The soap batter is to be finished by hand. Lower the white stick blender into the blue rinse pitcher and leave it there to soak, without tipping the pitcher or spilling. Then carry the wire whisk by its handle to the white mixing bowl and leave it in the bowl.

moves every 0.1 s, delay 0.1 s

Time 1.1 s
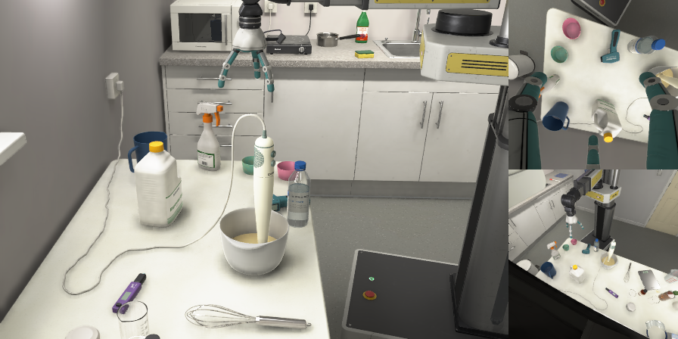C524 R497595602500600501474501403142t500418647i571541647m429541647e522534604

hold
R501500498500502501500t500504500i497498500m503498500
R502500494500506503500t500507500i494496500m506497500
R504500490500509505500t500510500i492495500m508495500
R505499488500512507500t500510500i491495500m509495500
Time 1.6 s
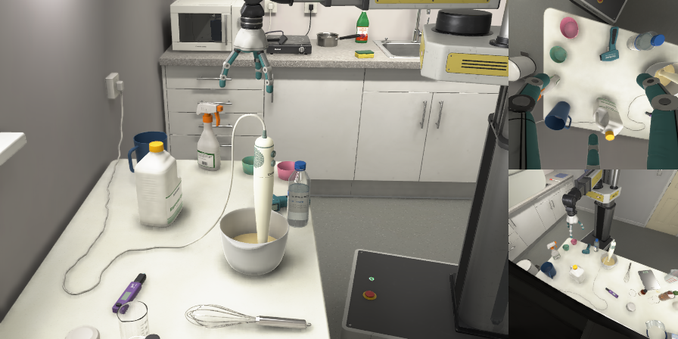C524 R498595600497600501469500405137t500424647i566538647m434538647e524534603

R505499486500515508500t500509500i491495500m509495500
R506498483499516509500t500507500i497498500m503498500
R506497481498516509500i497498500m503498500
R507497481498517509500t500498501i495497501m505497501
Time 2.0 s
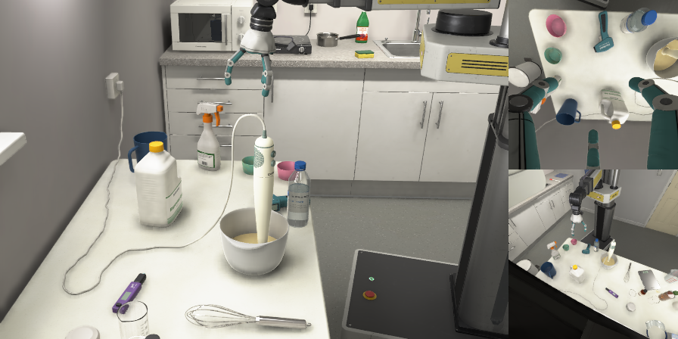C524 R500595594485599502449494414116t500435647i558533647m442533647e533534598

R506497480498517508500t500509501i480489500m520488500
R507496479497516508500t500499499i499500499m501500499
R507496479496516509500t500500499i501501499m499501499
R507495479496517509500i510505499m490506499
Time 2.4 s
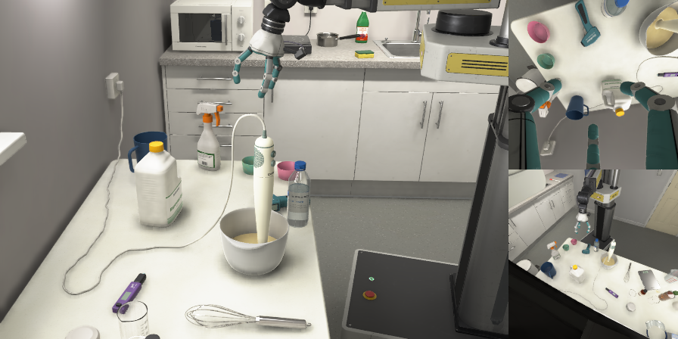C524 R502593586475597503433485427096t500439648i546527648m454527648e542534590

R507495478495517508500
R508495478495516508500i503502500
R508494478494516508500
R509494477494516508500
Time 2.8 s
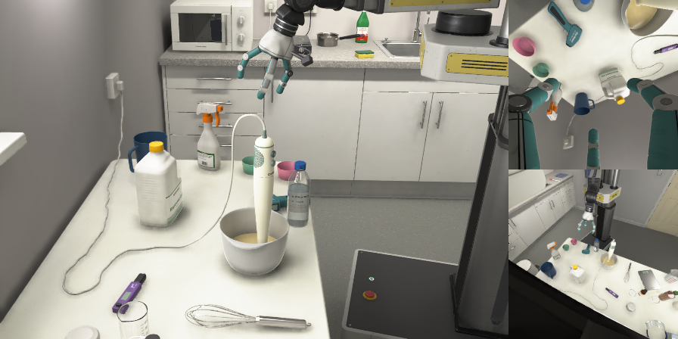C524 R505591577464593505420471447112t500435647i555532647m445532647e551534582

R509493476493516508500
R508493476493515509500
R509493476493515509500
R509493476492515508500
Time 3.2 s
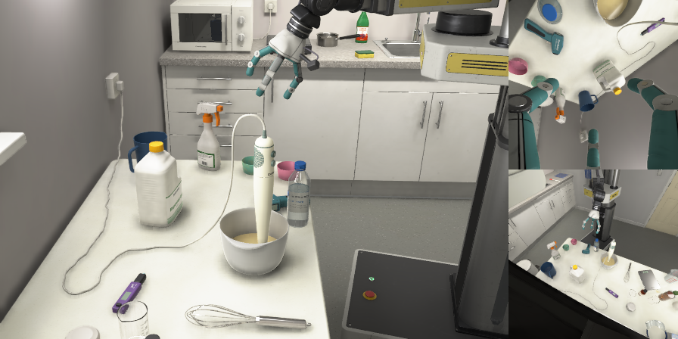C524 R509588565452587506415455473113t500435647i556532647m444532647e560534574

R509492476491515508500
R509491477491514509500
R509490477491514509500
R509490477490514509500
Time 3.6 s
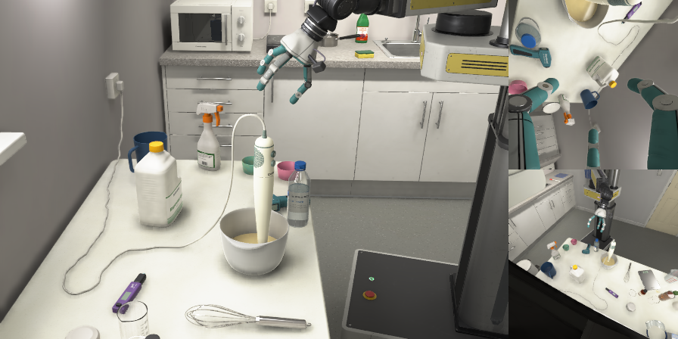C524 R513584555442581507419442499113t500435647i556532647m444532647e568534566

R509490477489513509500
R509489477489512509500
R509488478489512509500
R508488479489512509500
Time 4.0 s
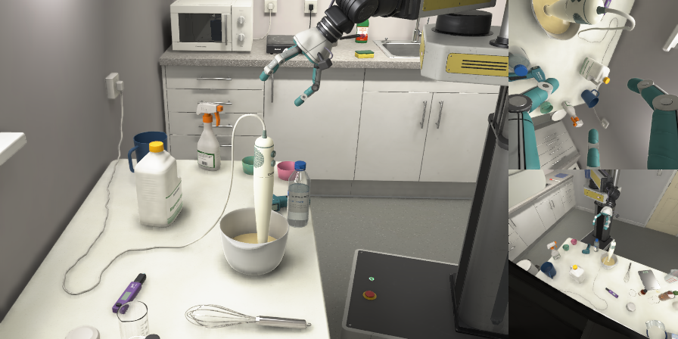C524 R516579544433574506429433523113t500435647i556532647m444532647e576534558

R508488480488512510500
R508487480488511510500
R508486481488510510500
R507485482487510510500
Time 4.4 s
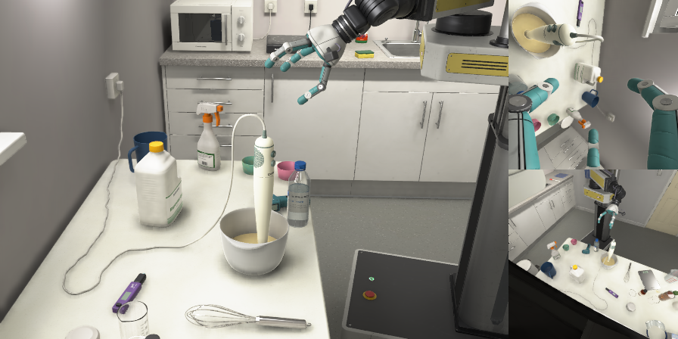C524 R520573536424564507445430546113t500435647i556532647m444532647e583534551

R507485483486509511500
R507485484487508511500
R507484485487508510500
R507483485486508510500
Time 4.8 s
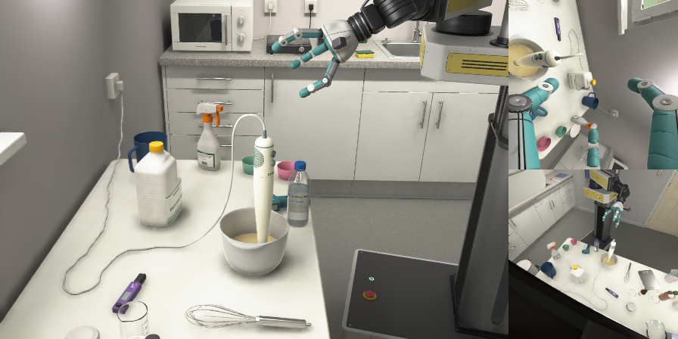C524 R523567528415553505463435566113t500435647i556532647m444532647e589534546

R506482486485507511500
R506483488485506511500
R505482489486506511500
R505481490486506511500
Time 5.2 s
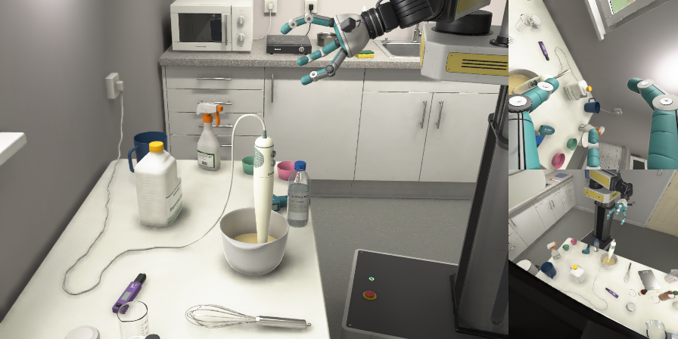C524 R525559522409541504480447582113t500435647i556532647m444532647e595533542

R505481491485505511500
R505480492485504511500
R504480494485504511500
R504480495485504511500
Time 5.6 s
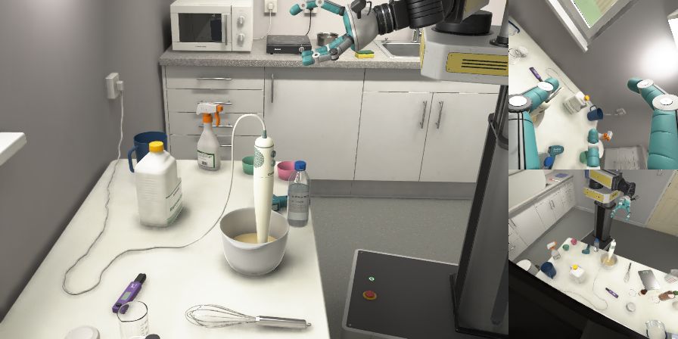C524 R528550518404527503493465593113t500435647i556532647m444532647e599533539

R503481496487503510500
R502484497489502509500
R502487498492501507500
R501491499494501505500
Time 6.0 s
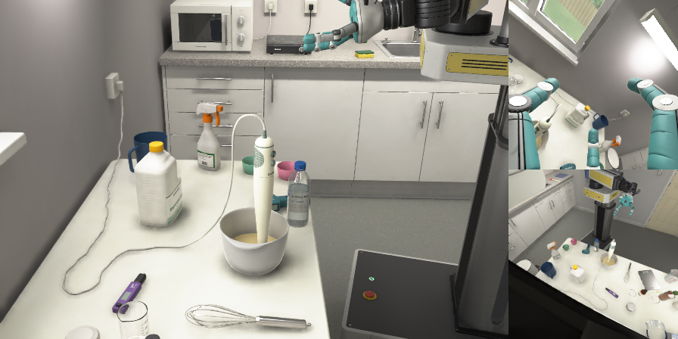C524 R529542517401514503501483598113t500435647i556532647m444532647e601533537

R501494500496501503500
hold
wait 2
R500501500
R500504500e500505501
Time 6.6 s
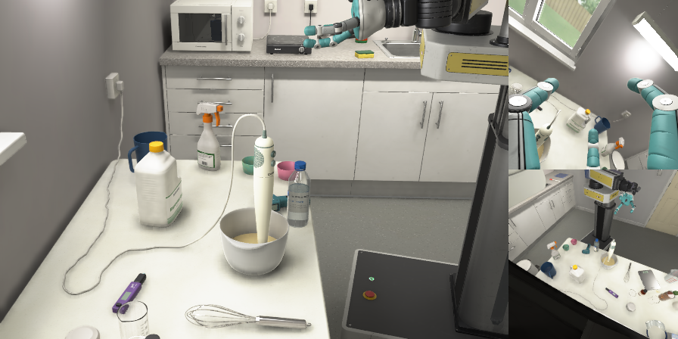C524 R529540517401511504502487599113t500435647i556532647m444532647e602533537

R500508500e500509501
R500511500e500512501
R500514500e500515501
R500518501e500518501
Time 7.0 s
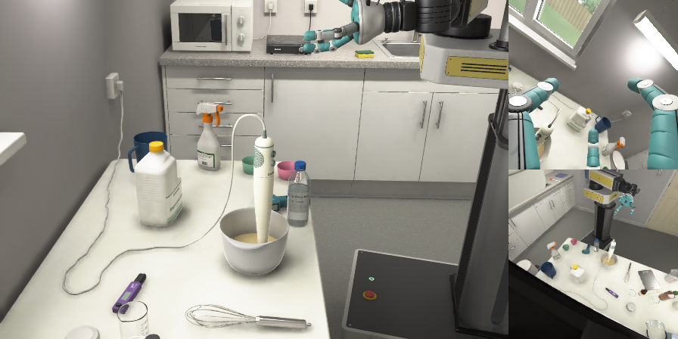C524 R529543517401511504502487599113t500435647i556532647m444532647e602536537

R500522500e500520501
R500524500e500522501
R500527500e499522501
R500527500e499522501
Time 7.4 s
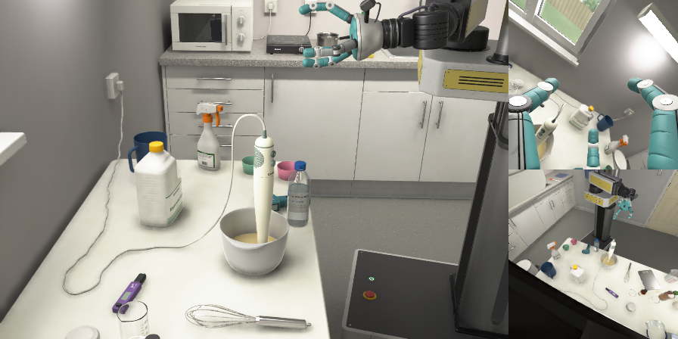C524 R529552517401511504502487599113t500435647i556532647m444532647e602545537

R500526500e500522501
R500525500500500502500e500522501
R500524501e500522501
R500525501e500522501
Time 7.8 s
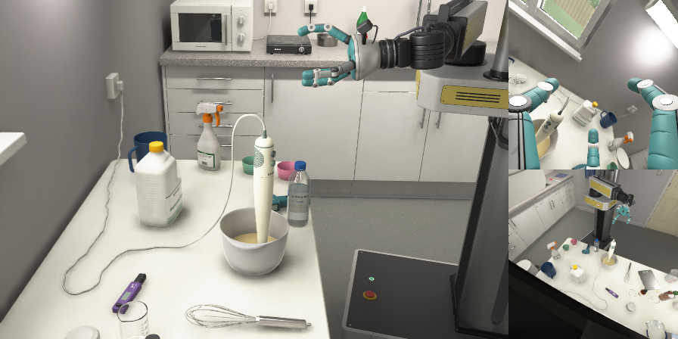C524 R529563517401512504502487599113t500435647i556532647m444532647e602555537

R500525500e500522500
R500525500e500522500
R500525500e500522500
R500525500e500522500
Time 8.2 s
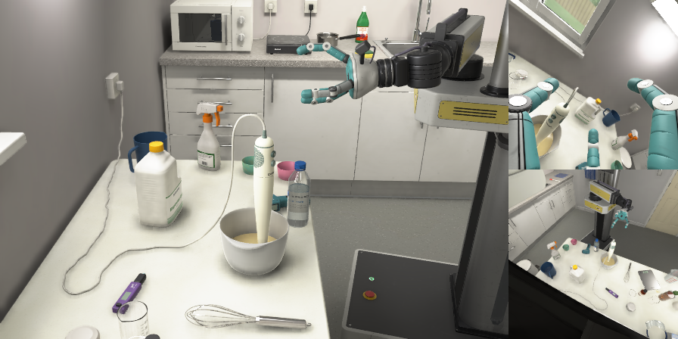C524 R529573517401512504502487599113t500435647i556532647m444532647e602565537

R500525500e500522500
R500525500e500522500
R500524500e500522500
R500524500e500522500
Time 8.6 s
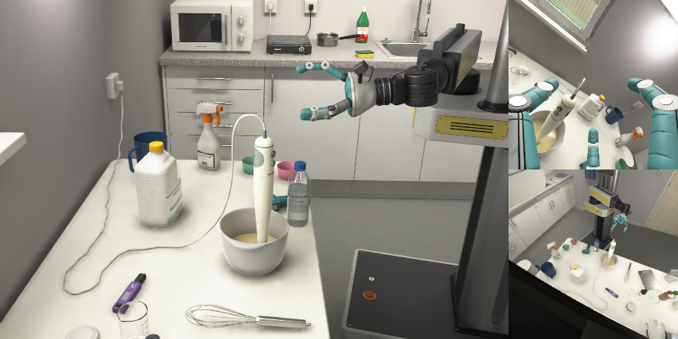C524 R529583517401512504502487599113t500435647i556532647m444532647e602575537

R500524500e500522501
R500525500e500522501
R500525500e500522501
R500525500e500522501
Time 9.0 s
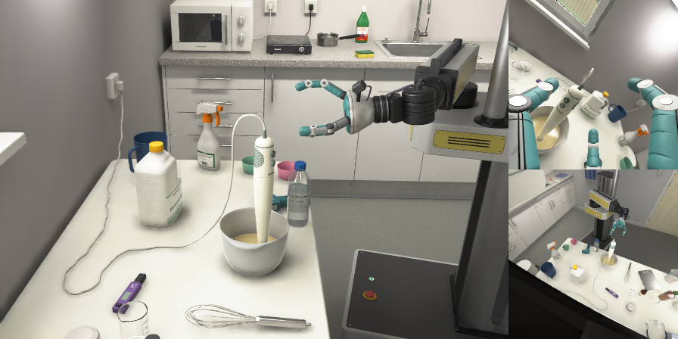C524 R529593517401512504502487599113t500435647i556532647m444532647e602585537

R500524500e500522501
R500525500e500522501
R500524500e500522501
R500525500e500522501
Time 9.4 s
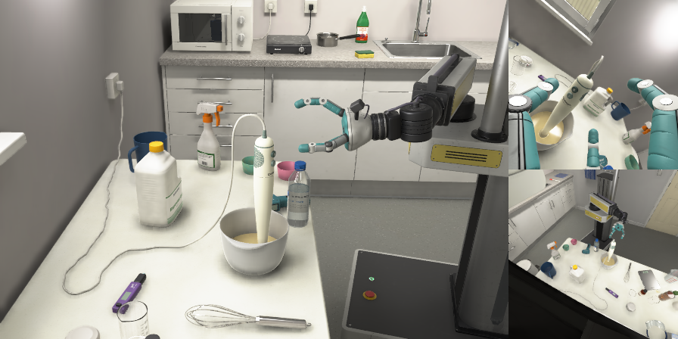C524 R529603517401512504502487599113t500435647i556532647m444532647e602595537

R500525500e500522501
R500525501e500522501
R500525501e500522501
R500524500e500522500
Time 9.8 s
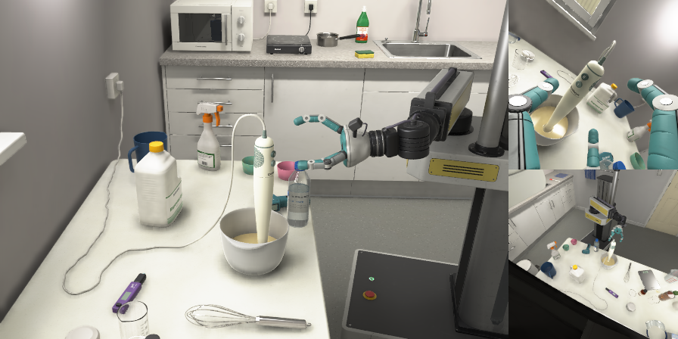C524 R529613517401512504502487599113t500435647i556532647m444532647e602605537

R500524500e500522500
R500524500e500522500
R500522500e500522500
R500518500e500521500
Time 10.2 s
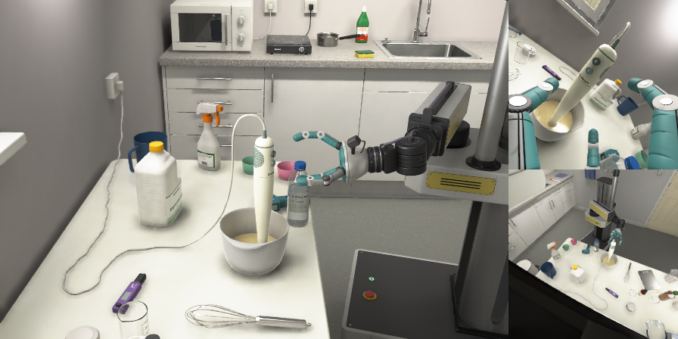C524 R529622517401512504502487599113t500435647i556532647m444532647e602615537

R500514500e500516500
R500509500e500510500
R500505500e500505500
hold
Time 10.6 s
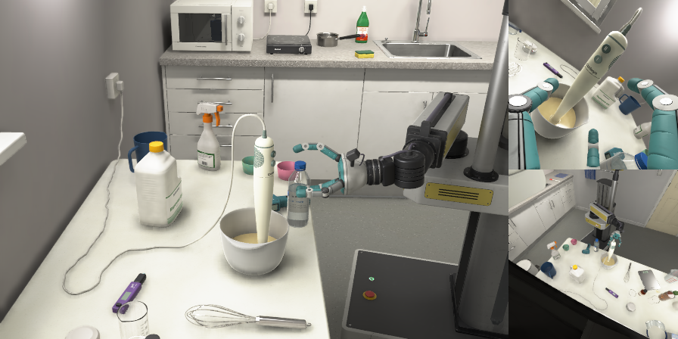C524 R529629517401510504502487599113t500435647i556532647m444532647e602622537

hold
R490499501499497500500t500503500m501500500
R479500502498494500500t500506500i497498500m504498500
R470500503498492500500t500509500i494496500m507496500
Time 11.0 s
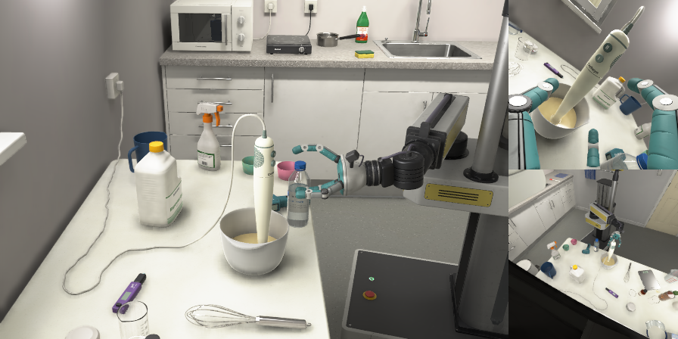C524 R527629517401510502501488599113t500436647i556532647m444532647e601623538

R465500502497491500500t500510500i491495500m509495500
R467500501496490500500t500499500i497498500m503498500
R473499500496490500500t500509500i485491500m515491500
R481499500497491500500t500495500i499499500m502499500
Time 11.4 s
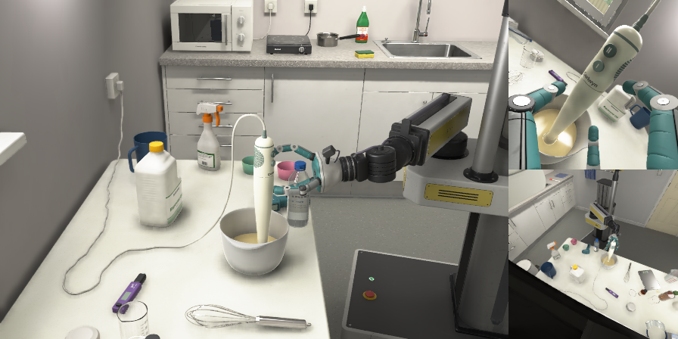C524 R513629517401510488488492599095t500445647i549528647m452528647e590623544

R488499500498494500500t500500499i498499500m501499500
R494499500499497500500t500500499
hold
Rt500503500
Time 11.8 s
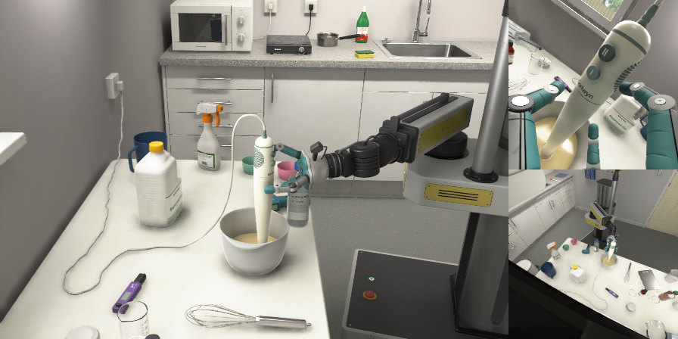C524 R508629516403510479478495598090t500445646i545526647m455526647e584623549

hold
Rt500502501i499499500m501499500
Rt500505500i496498500m504498500
Rt500505500
Rt500505500i496498500m504498500
Rt500505500i496498500m504497500
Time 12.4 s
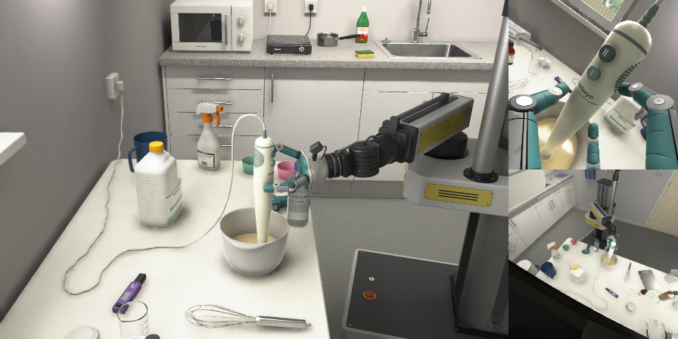C524 R508629516403510479478495597083t500451647i543525647m457525647e584623549

Rt500505500i496497500m504497500
Rt500505500i496497500m504497500
Rt500501500i495497500m505498500
Rt500499500i495498500m505498500
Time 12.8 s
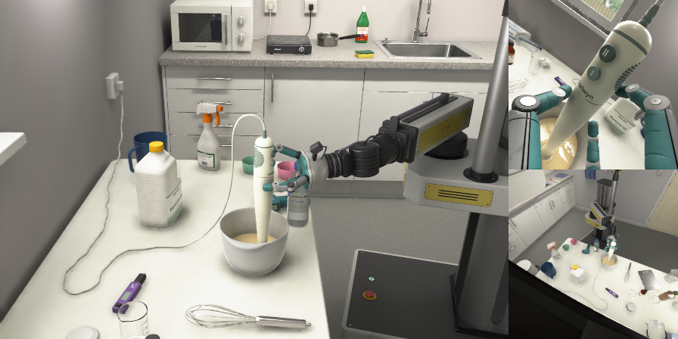C524 R508629516403510479478495597072t500456647i538522647m462522647e584623549

Ri495497500m505498500
Ri495497500m505497500
Ri495497500m505497500
Ri495497500m505497500
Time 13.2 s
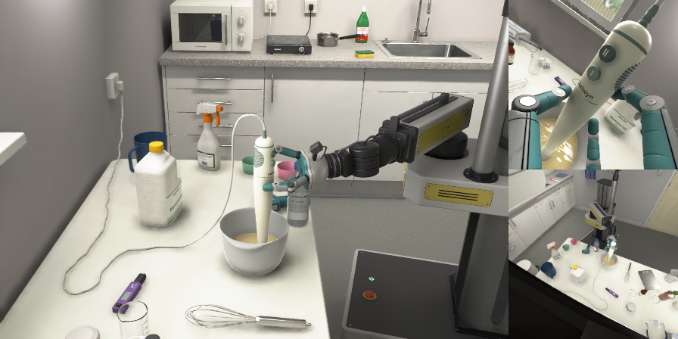C524 R508629516403510479478495597064t500455647i533519647m467519647e584623549

Ri495497500m505497500
Ri495497500m505497500
Ri494497499m505497500
Ri494496499m505497500
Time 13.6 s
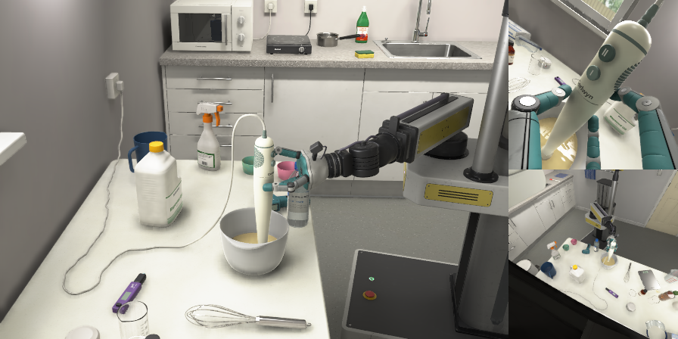C524 R508629516403510479478495598057t500455647i529516647m473516647e584623549

Ri494496499m505497500
Ri494496499m505497500
Ri494496499m502498500
Ri494496499m500500499
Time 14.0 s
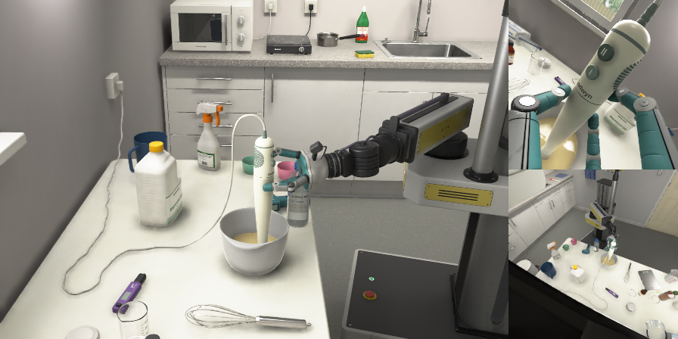C524 R507629516403510479478495598051t500455647i525515647m478513647e584623549

Ri494496499
Rt500501500i494496499
Ri493496499
hold
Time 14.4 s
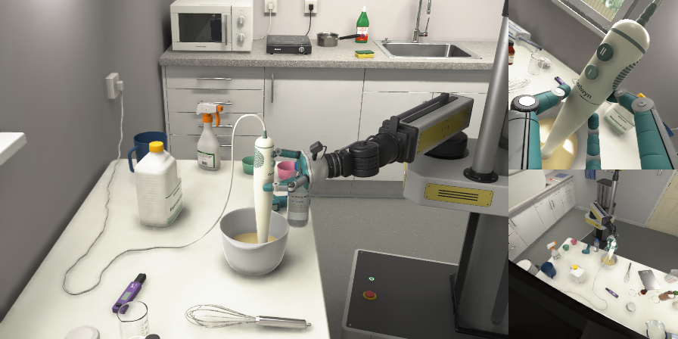C524 R508629516403510479478495598050t500454647i524514648m477513646e584623549

Rt500501500i493495499
Ri492495498
Ri492494498
Ri492494498
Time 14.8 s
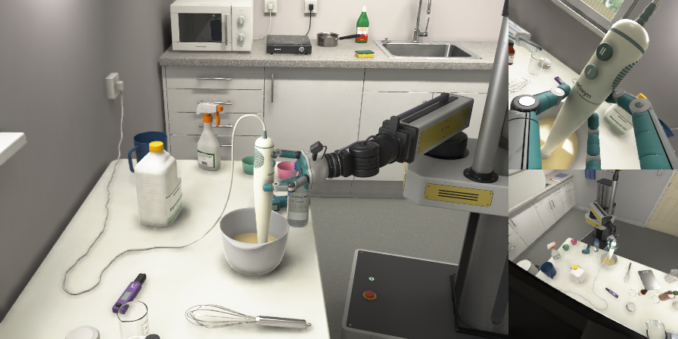C524 R508629516403510479478495598049t500454647i521513649m478513646e584623549

Rt500501499i492494498
Ri491494498
Rt500501500i491494498
Rt500501500i491494497
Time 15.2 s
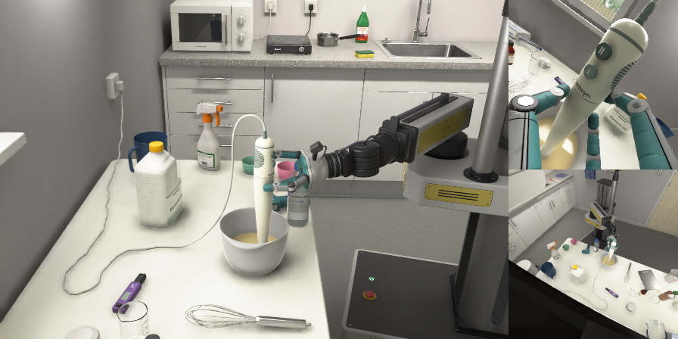C524 R508629516403510479478495598048t500453646i519512649m478513646e584623549

Ri490493497
Rt500501500
Ri491493498
Rt500501500
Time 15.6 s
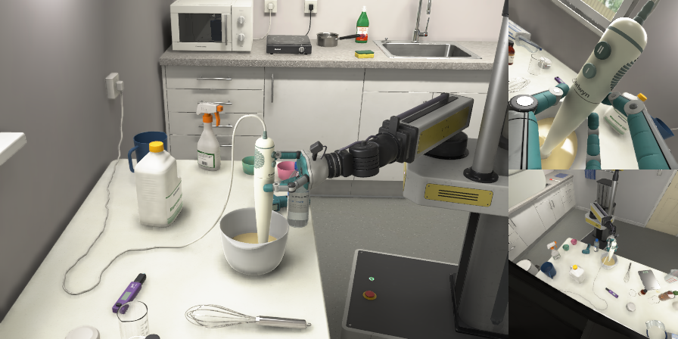C524 R508629516403510479478495598046t500451647i516511649m478513646e584623549

Ri491493497
Rt500501500i490492497
Rt500501500i491493497
Rt500513498i481487488m513492494
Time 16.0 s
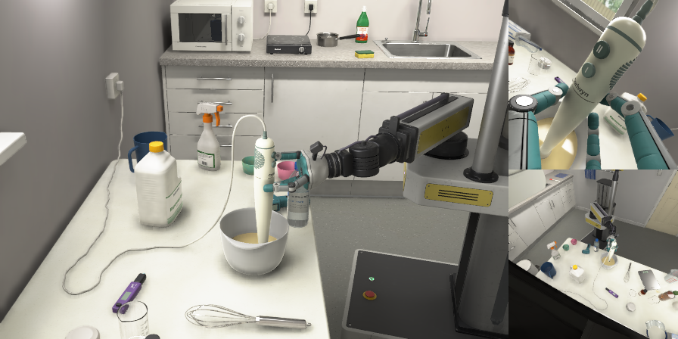C524 R508629516403510479478495598045t500450647i513509650m478513646e584623549

Rt500525495i470481476m525485486
Rt500534491i463477465m532482478
Ri466477467m523486483
Rt500534490i472476473m519486486
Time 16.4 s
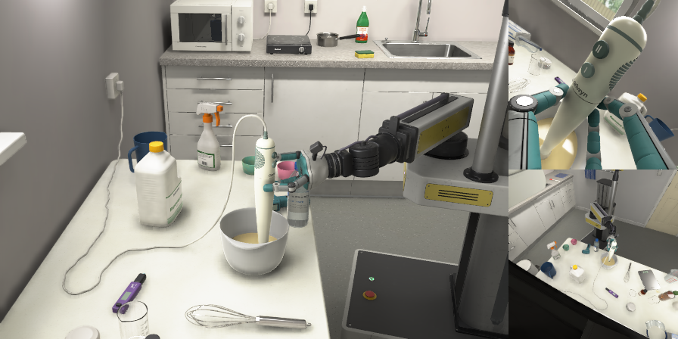C524 R507629516403510479478495597030t500452646i504508646m490508641e584623549

Ri474476474m517486487
Rm517485487
R500500500
R500497500e500496501
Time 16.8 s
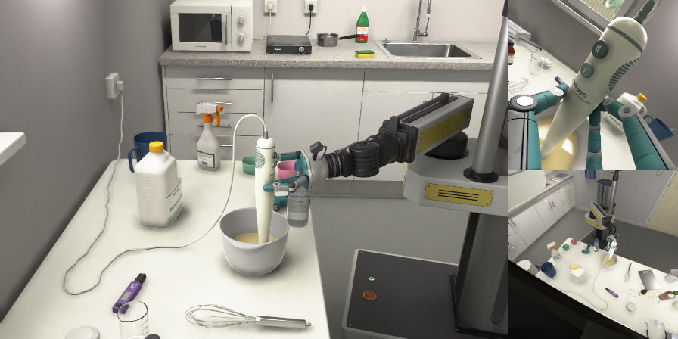C524 R508629516403510479478495597029t500453646i503508645m491508641e584623549

R500491500t500533490i475475474m517484487e500491501
R500484500e500484501
R501478501i479474476e500480501
R501473501e501478501
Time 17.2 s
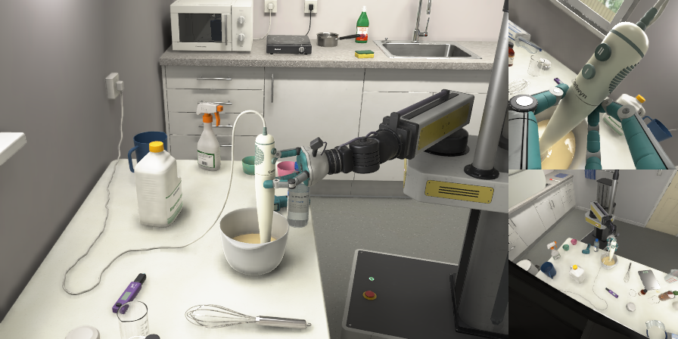C524 R507625516403510479478495597029t500452646i501507645m489506641e584619548

R501468500499500500500i480474477m519485486e501477501
R500471500e500478500
R500474500e500478500
R500473501i481473477m518485486e500478500
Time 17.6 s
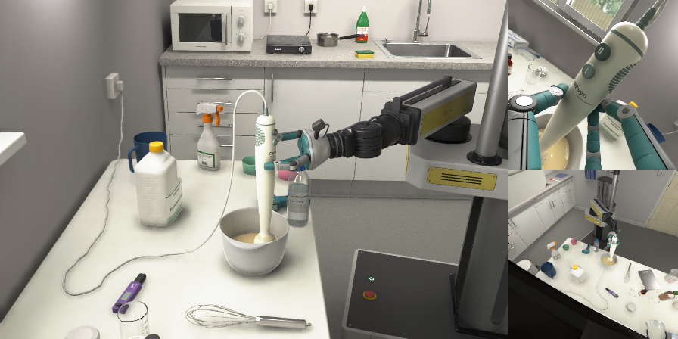C524 R508615516403508479478495598029t500452646i501507645m489506641e584609549

R501474500e500478500
R501474500i482473478e500478500
R500475500e500478500
R500474501e500478501
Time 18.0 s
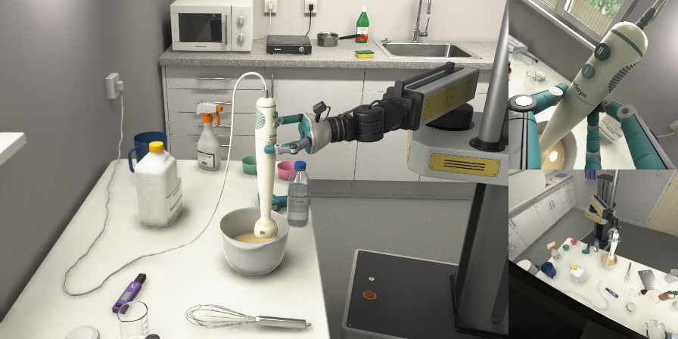C524 R508604516403508479478495598029t500451646i501507645m489506641e584599549

R500475501i483473479m517486487e500478501
R501474500e500478501
R501475500i484472480e500478500
R501478500e500478500
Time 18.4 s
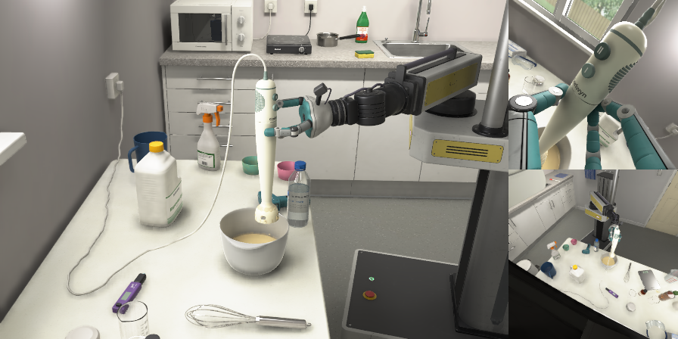C524 R507596516403508479478495598029t500451646i501507645m489506641e584589549

R500483501e500481500
R500490501i485471480m516486488
hold
hold
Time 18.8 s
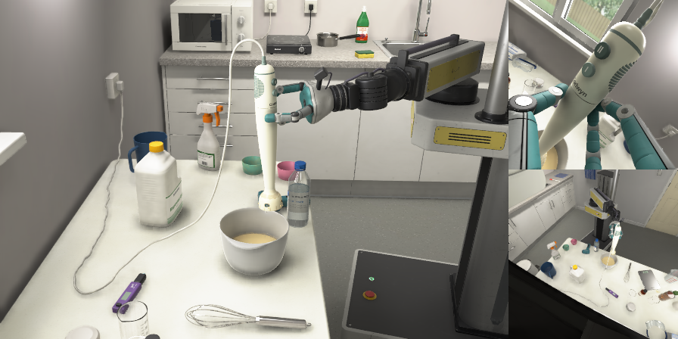C524 R507587516403510479478495598029t500451646i502507646m489506641e584581549

Ri486471480m515486488
hold
Ri487471481
hold
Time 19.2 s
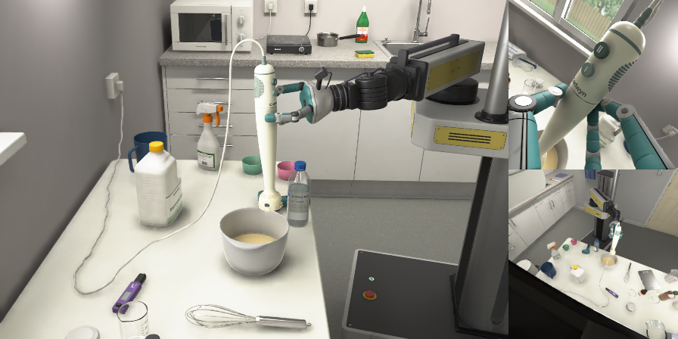C524 R507587516403510479478495597029t500451646i502506646m489505641e584581549

hold
hold
hold
hold
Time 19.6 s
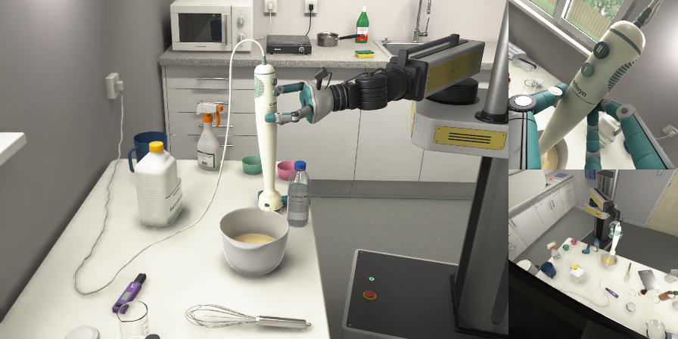C524 R507587516403510479478495597029t500451646i502506646m489505641e584581549

Ri488471482m514485489
hold
R499500503
R496499509499502500500
